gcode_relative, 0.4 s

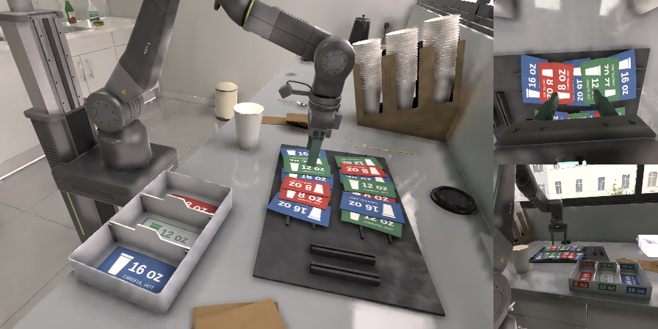R 622 -8 97, -3 -1 -100, -13 99 0, 67. Base. Camera 630 -626 448, -22 80 -55, 96 29 4

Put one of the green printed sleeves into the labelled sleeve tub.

G91 G1 X38.3 Y47.8 Z-32.4 A0.0 B-1.3 C1.1 S66.8
